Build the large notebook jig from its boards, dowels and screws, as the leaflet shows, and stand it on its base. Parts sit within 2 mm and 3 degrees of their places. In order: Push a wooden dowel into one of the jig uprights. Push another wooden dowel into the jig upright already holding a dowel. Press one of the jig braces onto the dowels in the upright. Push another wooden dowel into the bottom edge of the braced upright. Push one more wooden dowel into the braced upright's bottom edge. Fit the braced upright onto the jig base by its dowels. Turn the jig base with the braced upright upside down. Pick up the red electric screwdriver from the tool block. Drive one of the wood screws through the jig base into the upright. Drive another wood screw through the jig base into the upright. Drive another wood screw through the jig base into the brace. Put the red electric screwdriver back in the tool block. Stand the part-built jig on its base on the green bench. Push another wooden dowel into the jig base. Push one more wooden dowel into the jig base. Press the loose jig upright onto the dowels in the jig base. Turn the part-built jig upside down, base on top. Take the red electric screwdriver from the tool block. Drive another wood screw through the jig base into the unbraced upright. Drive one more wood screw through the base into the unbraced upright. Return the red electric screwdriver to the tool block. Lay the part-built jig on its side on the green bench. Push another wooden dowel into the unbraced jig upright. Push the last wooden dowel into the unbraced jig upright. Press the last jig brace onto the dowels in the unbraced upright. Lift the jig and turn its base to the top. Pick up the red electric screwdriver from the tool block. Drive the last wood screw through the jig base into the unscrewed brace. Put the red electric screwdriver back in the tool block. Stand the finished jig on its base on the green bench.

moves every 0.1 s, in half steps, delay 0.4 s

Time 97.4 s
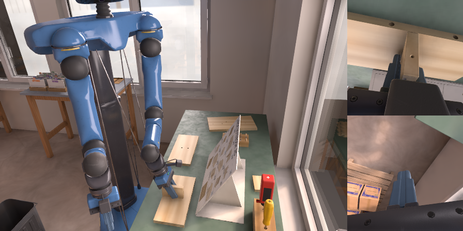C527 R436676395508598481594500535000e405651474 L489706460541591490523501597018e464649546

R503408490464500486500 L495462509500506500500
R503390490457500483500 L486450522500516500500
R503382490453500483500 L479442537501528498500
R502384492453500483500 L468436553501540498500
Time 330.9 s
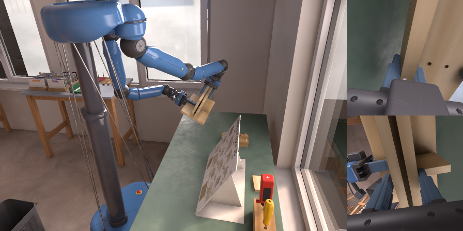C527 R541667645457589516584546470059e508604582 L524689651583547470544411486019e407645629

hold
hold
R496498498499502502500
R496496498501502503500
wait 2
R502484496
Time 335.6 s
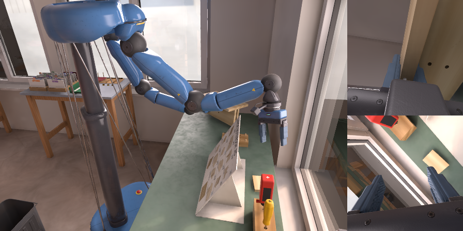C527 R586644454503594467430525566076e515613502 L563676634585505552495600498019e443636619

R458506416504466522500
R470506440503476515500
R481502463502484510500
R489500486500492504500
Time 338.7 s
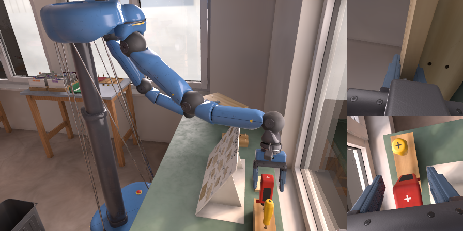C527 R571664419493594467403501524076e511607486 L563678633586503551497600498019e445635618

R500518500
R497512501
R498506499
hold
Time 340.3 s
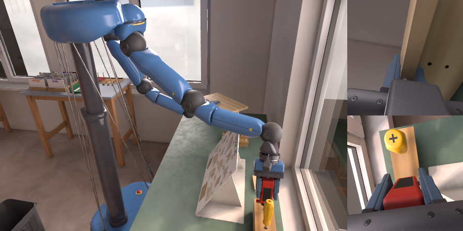C527 R571673419493594467403501523046e512606486 L563678633586503551497600498019e445635618

hold
hold
hold
hold
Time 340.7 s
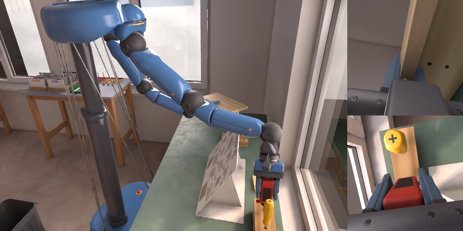C527 R571673419493594467403501523046e512606486 L563678633586503551497600498019e445635618

L497498501
L496498500505498496500
L494500499
L494500499505500496500
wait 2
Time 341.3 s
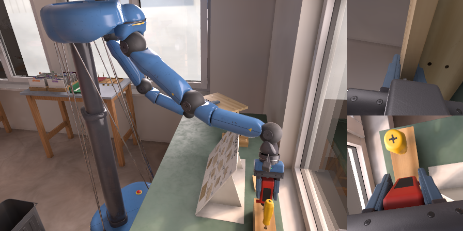C527 R571673419493594467403501523046e512606486 L562678633586502552498600499019e445635618

hold
hold
R499490502
R499478502
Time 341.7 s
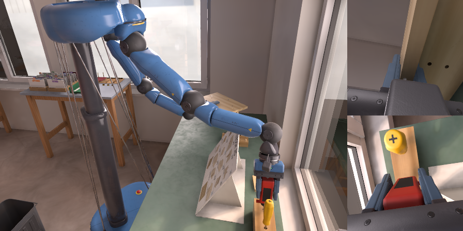C527 R571673419493594467403501523046e512606486 L562678633586500552500600500019e446635618

R500458500
R499440502
R501432503
R504434509500498500500
R517442524500492500500
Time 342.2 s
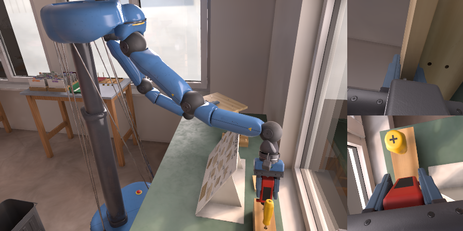C527 R571670419493594467403501523046e511607486 L562678633586500552500600500019e446635618

R529458544500484500500
R540474567502476501500
R548486585503472499500
R552494596501468498500
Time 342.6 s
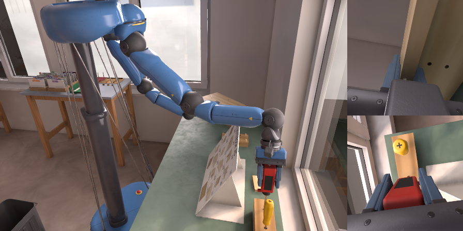C527 R572656420494594466402501522046e511608487 L562678633586500552500600500019e446635618

R549498601502466501500
R544496603502466501500
R540496606502466501500
R535496608502466501500
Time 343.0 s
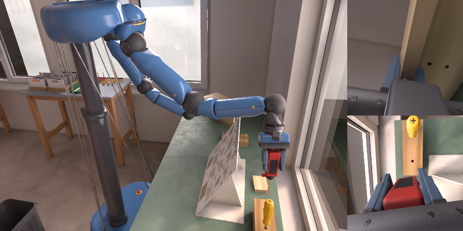C527 R582652436501594467400502503046e513612496 L562678633586500552500600500019e446635618

R530496609503466499500
R525496609501466498500
R520496611500464500500
R514496613502464501500
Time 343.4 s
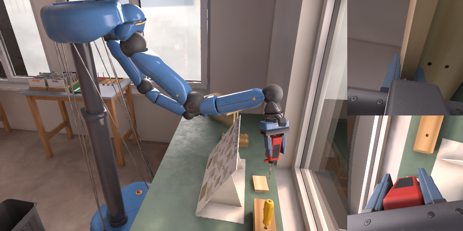C527 R591652460508595468403501476046e514616507 L562678633586500552500600500019e446635618

R510496613502464501500
R504498612500464500500
R496496613500464500500
R492496613500464500500
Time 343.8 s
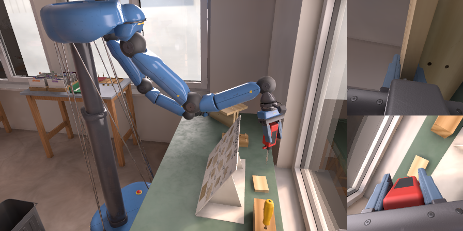C527 R597651484517595472413501451046e512621518 L562678633586500552500600500019e446635618

R487496613500462500500
R481496612500462500500
R475496611500462500500
R469496610500462500500
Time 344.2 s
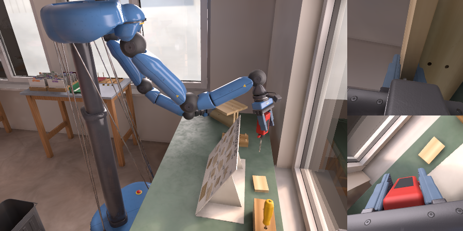C527 R597651509524595478430501429046e508626528 L562678633586500552500600500019e446635618

R464498605500462500500
R460500601500462500500
R460502592500466500500
R468510571501474498500
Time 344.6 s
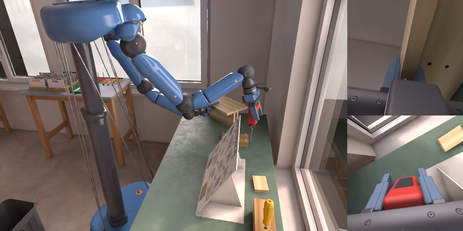C527 R592651534530594485454500411046e502630537 L562678633586500552500600500019e446635618

R476516546501480498500
R485516524
R495512509500496500500
R499506502
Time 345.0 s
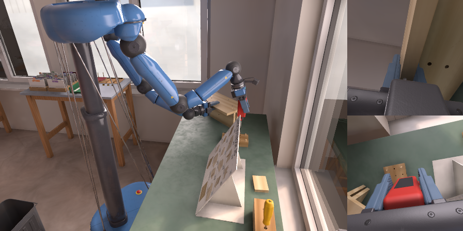C527 R584651556533594493479500402046e495634542 L562678633586500551500600500019e446635618

R498500499
hold
hold
R500502500499502502500
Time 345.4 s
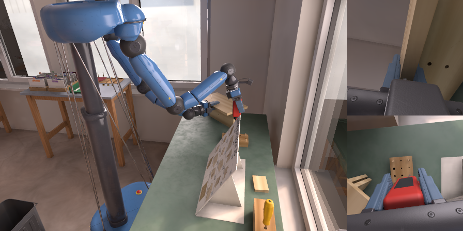C527 R581655560534594496487500401046e492635542 L562678633586500551500600500019e446635618

R498510499
R497520501
R498526499
R498526499
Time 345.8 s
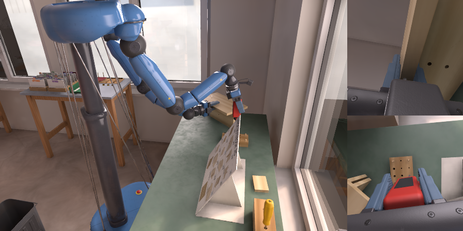C527 R581656560534594495486500401046e492635542 L562678633586500551500600500019e446635618

R498522499
R497514501
R499506502
hold
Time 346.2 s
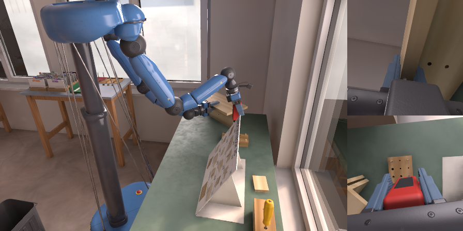C527 R581661560534594495486500401046e490636542 L562678633586500551500600500019e446635618

R498498499499500502500
hold
hold
R499498502
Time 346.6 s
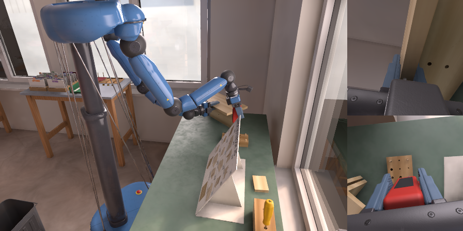C527 R581664560534594495486500401046e489636542 L562678633586500551500600500019e446635618

R499502502
R499508502
R500510500
R498514499
hold
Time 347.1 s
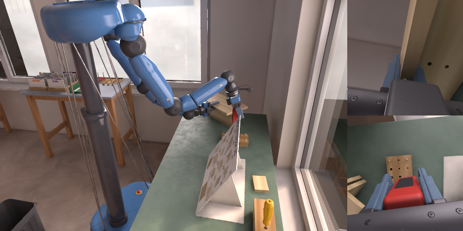C527 R581664560533594495486499401046e490636542 L562678633586500551500600500019e446635618

R496510498
R498510499
hold
hold
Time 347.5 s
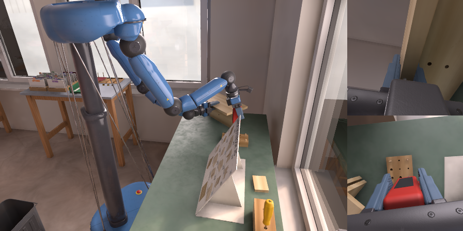C527 R582665560533594495486500401046e490636542 L562678633586500551500600500019e446635618

hold
hold
hold
hold
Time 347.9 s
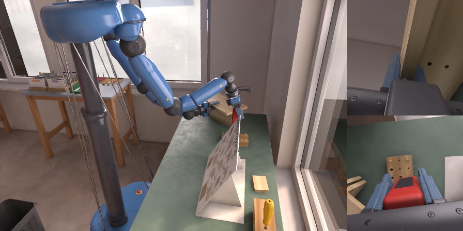C527 R581665560533594495486500401046e490636542 L562678633586500551500600500019e446635618

hold
hold
hold
R496506498
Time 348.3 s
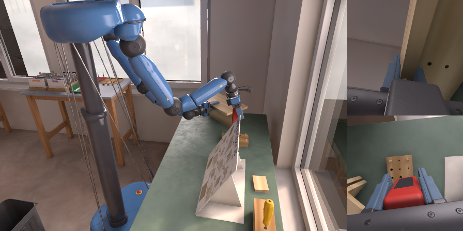C527 R581665560533594495486500401046e490636542 L562678633586500551500600500019e446635618

R496500498
R496488498
R498472499
R498458499
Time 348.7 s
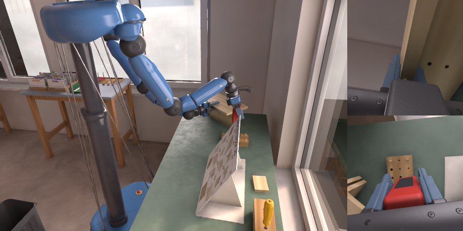C527 R581665560533594495486500401046e490636542 L562678633586500551500600500019e446635618

R497456501
R499464502
R500474500
R500486500
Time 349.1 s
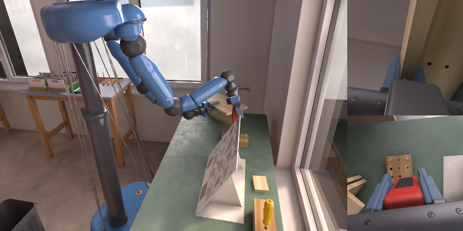C527 R581662560533594495486499401046e491636542 L562678633586500551500600500019e446635618

hold
hold
hold
R495486511499496497500
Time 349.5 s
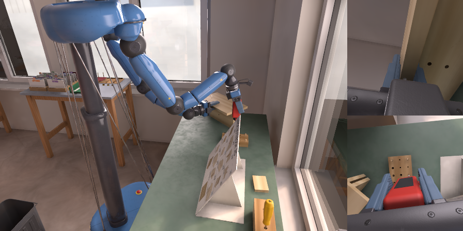C527 R581655560533594495486499401046e493635543 L562678633586500551500600500019e446635618

R493474523499494497500
R497458541499490497500
R504444558499484497500
R516434571499480497500
R524428577496478498500
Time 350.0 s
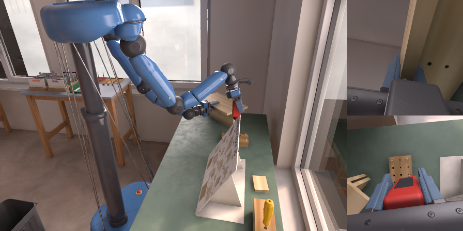C527 R580653561534594495488499401046e493634544 L562678633586500551500600500019e446635618

R528430582496476500500
R526434585498476499500
R520440589498478499500
R513446594497480501500
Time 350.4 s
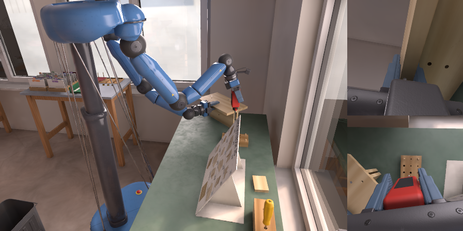C527 R583641575537593498500498400046e500628552 L562678633586500551500600500019e446635618

R504454598501482503500
R491462601503482504500
R479472602503484504500
R468482603505488503500
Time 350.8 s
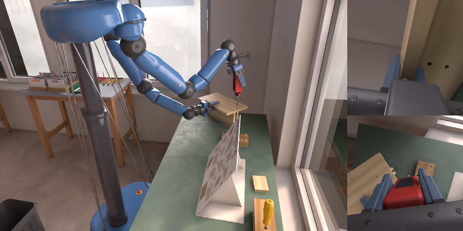C527 R588627594537593502518495402046e509616563 L562678633586500551500600500019e446635618

R458490600505490503500
R451496596505490503500
R443504594505490503500
R438510592504490502500
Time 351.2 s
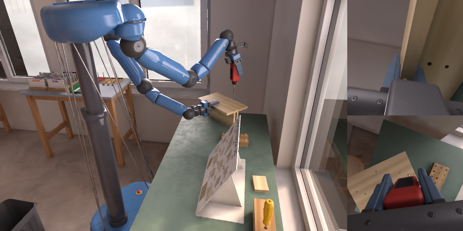C527 R585620617534594508530497405046e510608574 L562678633586500551500600500019e446635618

R438512587502488501500
R439516581498488499500
R449520564497488496500
R460522547499490497500
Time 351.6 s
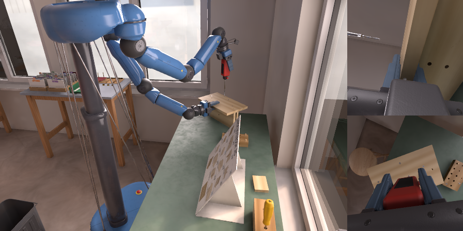C527 R574621639531594514537501407046e505605584 L562678633586500551500600500019e446635618

R477518527498494499500
R491512509
R496504503500498500500
hold
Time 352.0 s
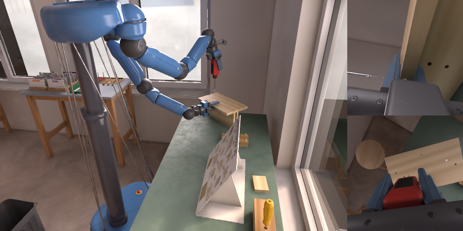C527 R561625655531594515546500411046e498605590 L562678633586500551500600500019e446635618

hold
hold
R498500499
R499502497
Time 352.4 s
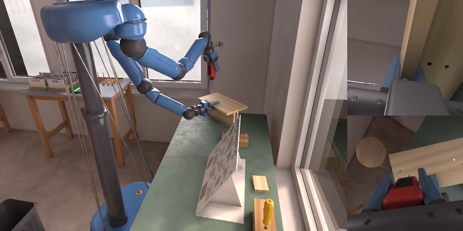C527 R559628657531594516548499412046e497606590 L562678633586500551500600500019e446635618

R499506497501500503500
R499506497
R499508497
R498508499
R498508499
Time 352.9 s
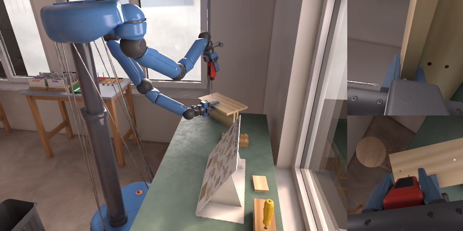C527 R559629657531594516548499412046e497606590 L562678633586500551500600500019e446635618

R499508502
R500508500
R498508499
R498508499
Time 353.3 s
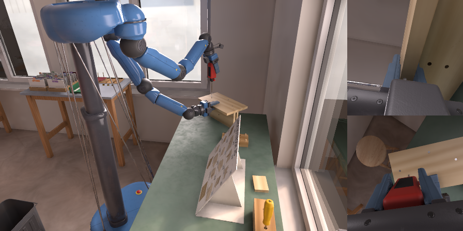C527 R559631657530594516548500412046e497607589 L562678633586500551500600500019e446635618

R498508499
R498508499
R499508502
R499506502
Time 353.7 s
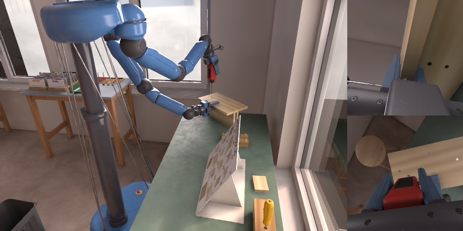C527 R559634657530594516548500412046e496608589 L562678633586500551500600500019e446635618

R498506499
R498508499
R500498500 L500496500501500498500
hold
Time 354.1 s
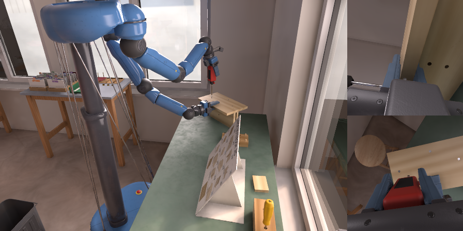C527 R559636657530594516548500412046e496608588 L562678633586500551500600500019e446635618

hold
R498498499
hold
hold
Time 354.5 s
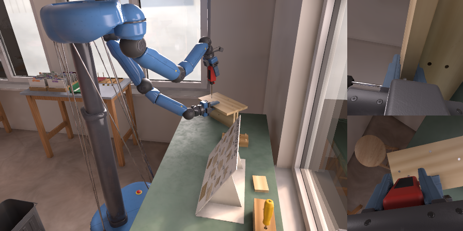C527 R559636657530594516548500412046e496609588 L562678633586500551500600500019e446635618

hold
R498504499
R498508499500502500500
R498514499
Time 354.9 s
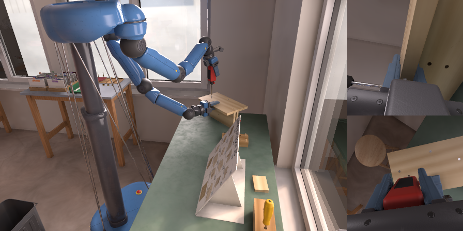C527 R559636657530594516548500412046e496609588 L562678633586500551500600500019e446635618

R500520500
R498526499
R499528497
R499530497
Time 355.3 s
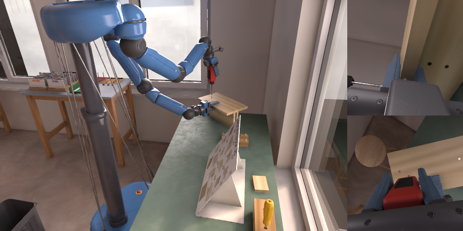C527 R559636657530594516547500412046e496609588 L562678633586500551500600500019e446635618

hold
R500532500
hold
hold
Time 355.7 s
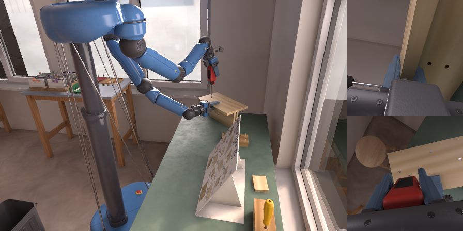C527 R559636657530594516547500412046e496609588 L562678633586500551500600500019e446635618

hold
R501530498
R501530498
hold
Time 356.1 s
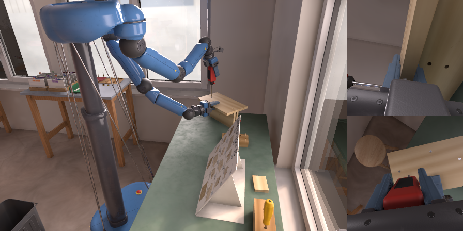C527 R559636657530594516547500412046e496608588 L562678633586500551500600500019e446635618

R500530500
R500530500
R498530499
hold
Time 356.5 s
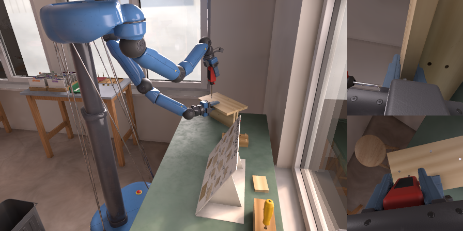C527 R559637657530594516548500412046e496609588 L562678633586500551500600500019e446635618

R501530498
R501530498
R500530500
R500530500
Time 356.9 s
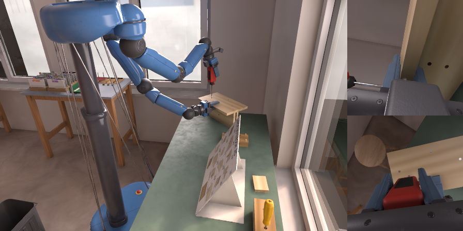C527 R559637657530594516548500412046e496609588 L562678633586500551500600500019e446635618

hold
R501530498
R501530498
hold
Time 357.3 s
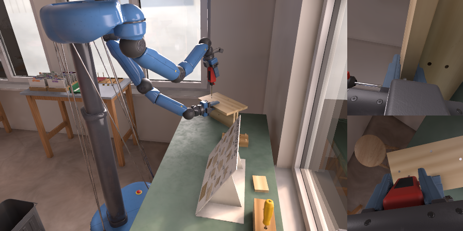C527 R559637657530594516548500412046e496609588 L562678633586500551500600500019e446635618

R500530500
R500530500
R498530499
R499530497
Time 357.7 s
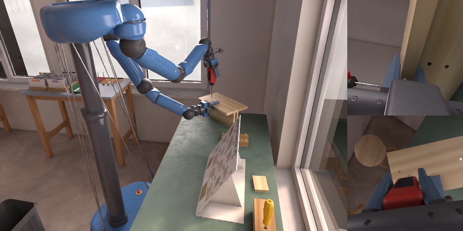C527 R559638657530594516548500412046e496609588 L562678633586500551500600500019e446635618

R501532498
hold
hold
hold
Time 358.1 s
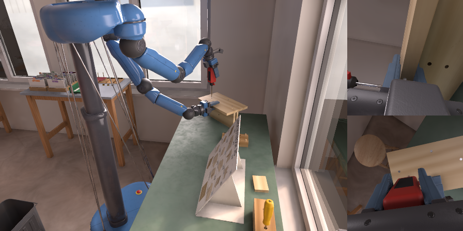C527 R559638657530594516548500412046e496609588 L562678633586500551500600500019e446635618

R500532500
hold
hold
R499532497
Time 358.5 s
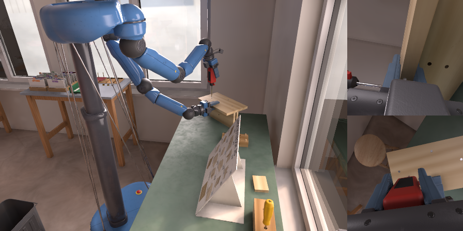C527 R559639657530594516548500412046e496609588 L562678633586500551500600500019e446635618

hold
R501532498
R501532498
R501532498
